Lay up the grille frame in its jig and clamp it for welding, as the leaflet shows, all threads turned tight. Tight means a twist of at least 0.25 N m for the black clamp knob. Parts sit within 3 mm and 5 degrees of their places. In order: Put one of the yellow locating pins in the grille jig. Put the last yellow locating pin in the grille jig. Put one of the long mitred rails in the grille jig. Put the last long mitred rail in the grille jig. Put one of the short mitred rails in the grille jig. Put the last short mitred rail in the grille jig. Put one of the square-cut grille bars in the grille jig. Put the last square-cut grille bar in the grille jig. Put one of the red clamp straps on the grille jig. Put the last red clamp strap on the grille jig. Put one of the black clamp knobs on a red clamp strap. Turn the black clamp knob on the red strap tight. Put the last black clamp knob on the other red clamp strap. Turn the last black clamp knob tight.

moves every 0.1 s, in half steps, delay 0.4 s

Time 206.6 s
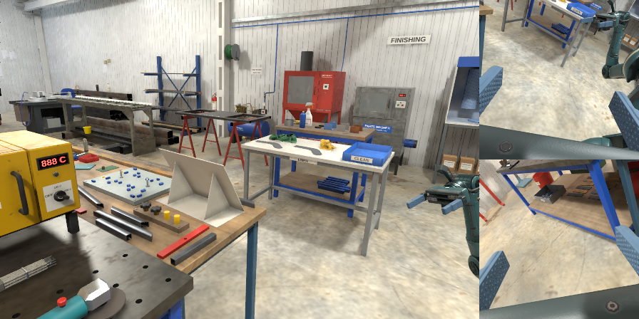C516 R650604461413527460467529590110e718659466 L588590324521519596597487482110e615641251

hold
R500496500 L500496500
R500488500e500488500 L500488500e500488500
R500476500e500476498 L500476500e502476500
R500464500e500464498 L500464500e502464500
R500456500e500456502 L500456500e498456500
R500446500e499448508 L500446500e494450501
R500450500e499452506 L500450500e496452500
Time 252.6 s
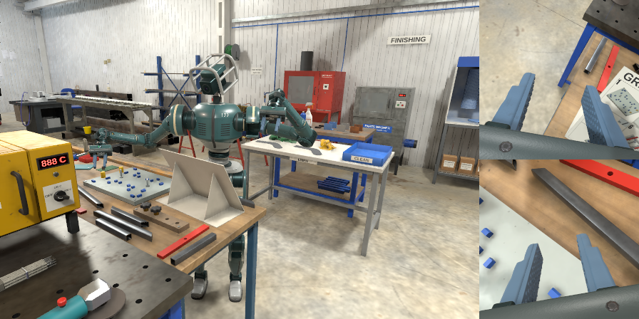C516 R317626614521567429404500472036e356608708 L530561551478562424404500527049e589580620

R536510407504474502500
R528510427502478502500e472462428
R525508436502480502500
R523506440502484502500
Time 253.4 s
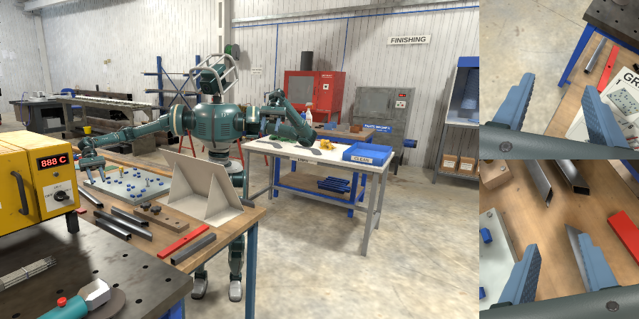C516 R334632574545573448424501435039e336592674 L530561551478562424404500527049e589580620

R528510427502478502500e540536390
R533510415502476504500e544512376
R530506425502478504500
R522502444502484504500
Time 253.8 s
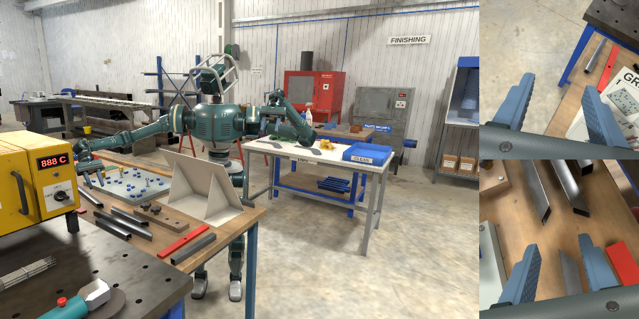C516 R337633563549574454431500427039e337596659 L530561551478562424404500527049e589580620

R511500469
R503498490500498502500
R498500500
hold
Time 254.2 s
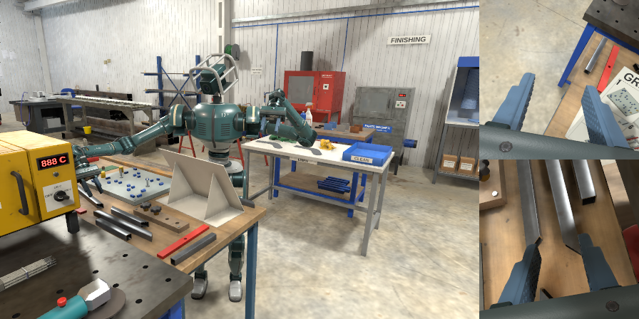C516 R344636547555576465445501417039e346599635 L530561551478562424404500527049e589580620

hold
R522500486498500498500
R545500471498500496500
R563502459498500496500
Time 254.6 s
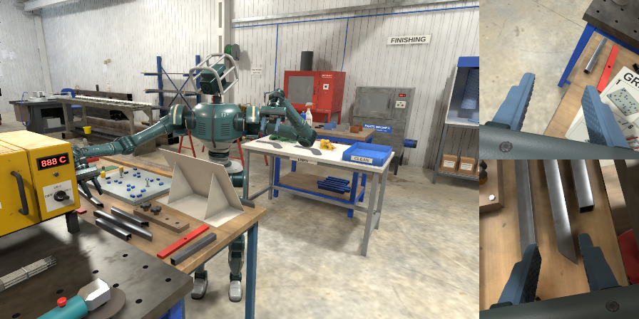C516 R345636544554577466447500415039e349598630 L530561551478562424404500527049e589580620

R570500453496502496500
R574502452497502494500
R574502452497500494500
R574502452496500496500
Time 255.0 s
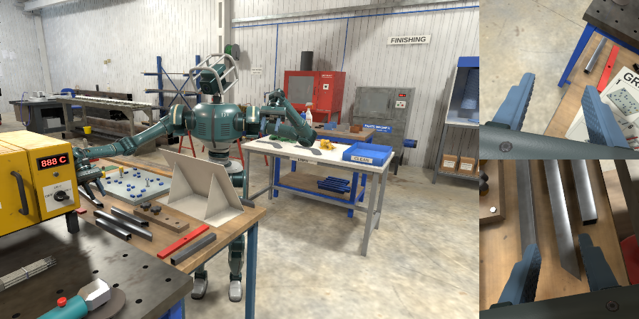C516 R351636540556575465447501415039e350598628 L530561551478562424404500527049e589580620

R572504452496502496500
R570514453496502496500
R563526457496500496500
R541546472
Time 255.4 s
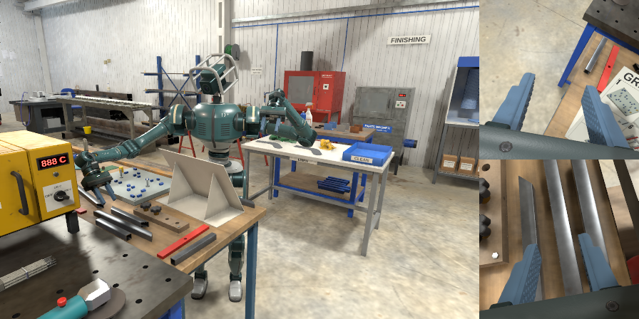C516 R367636530559572463446501416039e356601622 L530561551478562424404500527049e589580620

R517564488
R504562496
R500550498
R500538500
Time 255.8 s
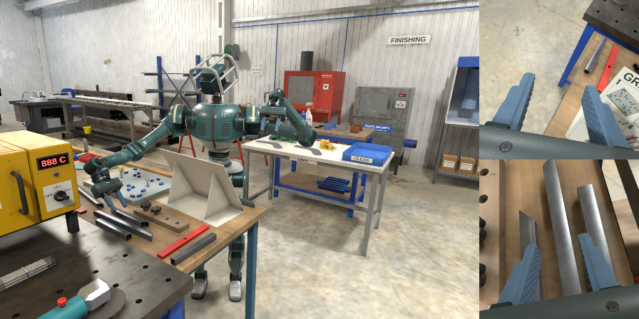C516 R382641520561570462446501416039e364602615 L530561551478562424404500527049e589580620

R500526500
R500514500
hold
hold
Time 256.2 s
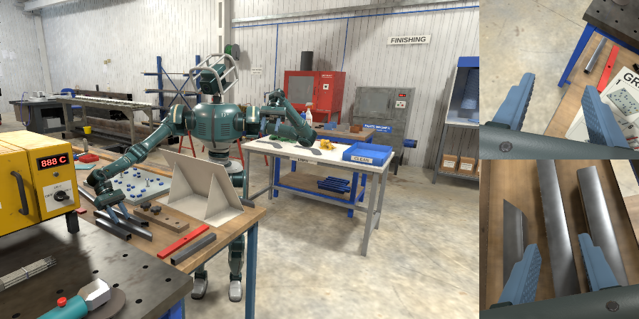C516 R383653519561570461446501416039e369604612 L530561551478562424404500527049e589580620

hold
R498500500500500498460
hold
hold
hold
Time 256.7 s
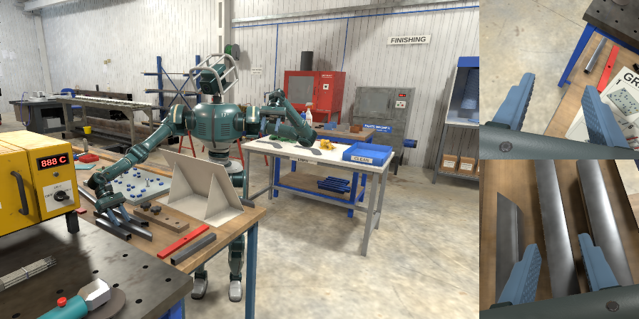C516 R383656519560570461446500416039e371604611 L530561551478562424404500527049e589580620

hold
hold
hold
hold
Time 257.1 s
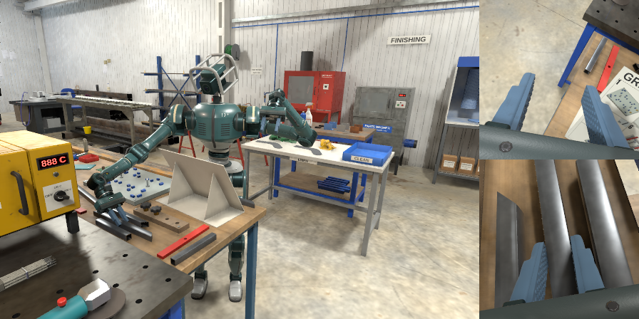C516 R383656519561569462446501416024e371604611 L530561551478562424404500527049e589580620

R500472500
R500440504
R492406517e462504532
R482392538498500500500e451506545
R469400565
R460420586
R453438597500500500500
R453450597
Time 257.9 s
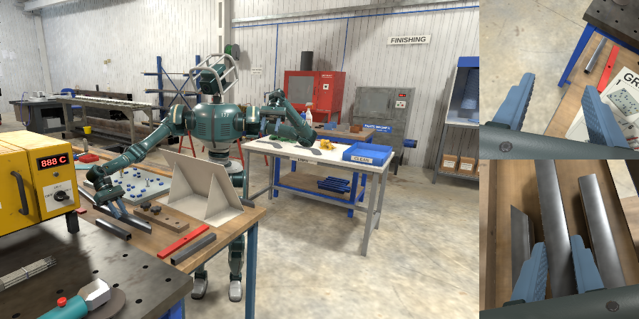C516 R382645521561570462446501416024e366604615 L530561551478562424404500527049e589580620

R463464580500500500500
R476476556
R487488527
R495494508
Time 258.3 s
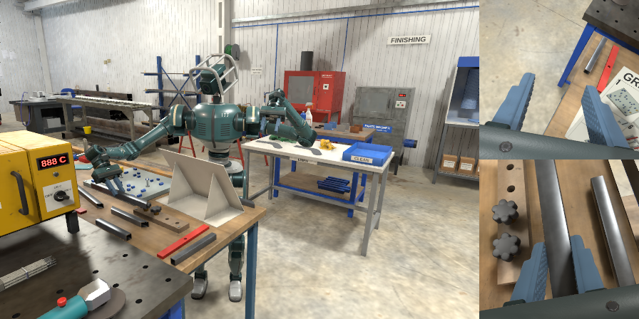C516 R374627537560570461445500416024e352605631 L530561551478562424404500527049e589580620

hold
hold
hold
hold
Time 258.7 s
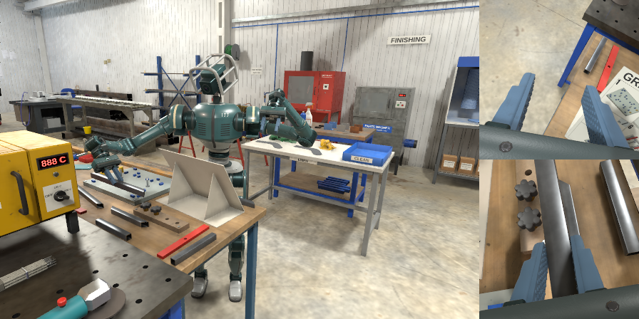C516 R368622550560570461445500416024e345603643 L530561551478562424404500527049e589580620

B496498500
B486492500
B473484500
B462477499
B455473499
B454473499
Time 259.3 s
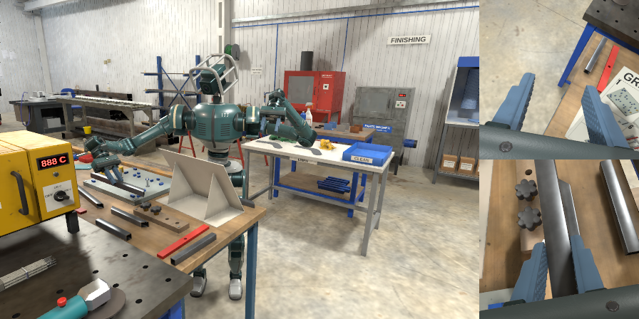C516 R368622550560570461445500416024e344603645 L530562552478562424404499527049e588580622

B460477499
B471483499
B485491500
hold
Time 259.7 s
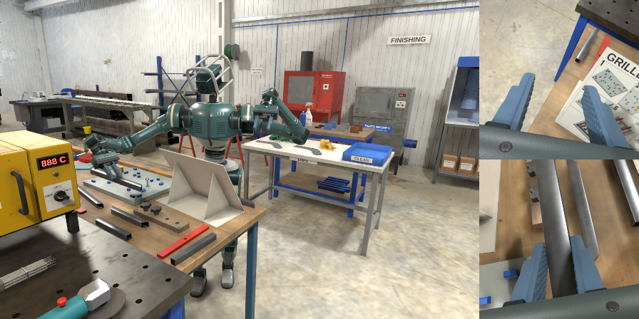C516 R360622566560570461445500417024e337603659 L522561567478562424404500528049e581580635

hold
hold
hold
hold
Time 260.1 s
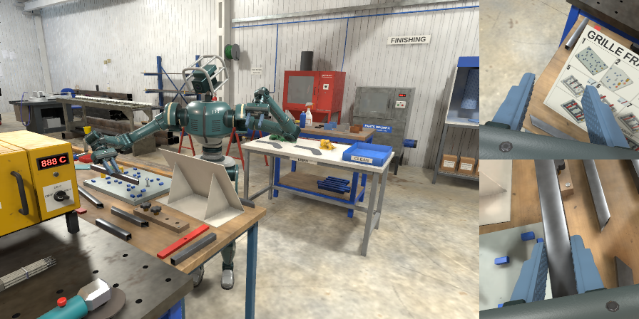C516 R352622580560570460445500417024e330603673 L515561581478561424404500528049e574580649

hold
R500498504
R492502519
R480508540
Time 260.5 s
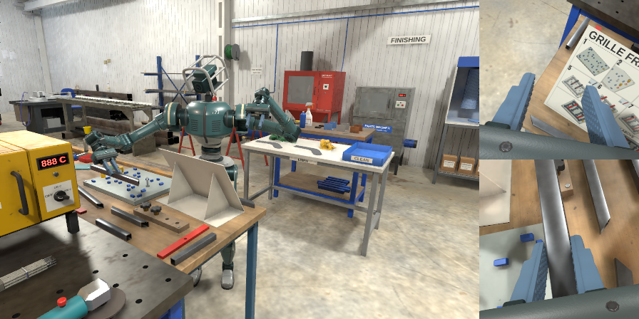C516 R353622579560570461445500417024e330603672 L515561580478562424404500528049e574580648

R469520563
R461528578
R461538584
R461546584500502500500e493498586
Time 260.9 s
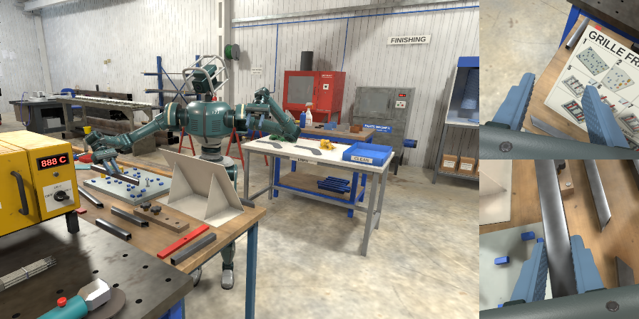C516 R352622581560570460445500417024e329603674 L515561580478562424404500528049e574580649

R466556573
R472562557
R482556534
R492542515
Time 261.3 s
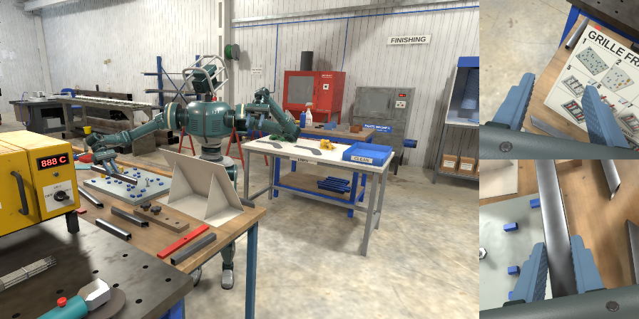C516 R343630599560570460444500417024e325601696 L515561580478562424404500528049e574580649

R498520504
R500506502
hold
hold
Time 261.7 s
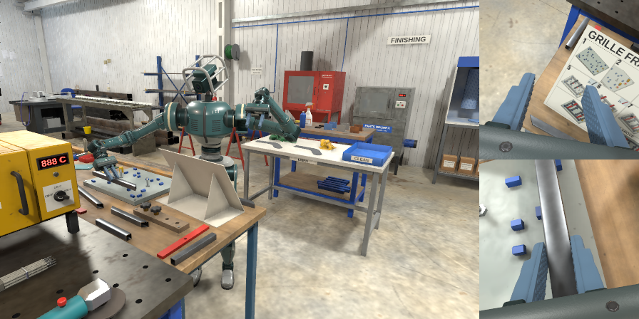C516 R338642609559569459444500417024e327605703 L515561580478562424404500528049e574580649

R500498502500500498500
R497500506
R497502506500500498500
R500506504
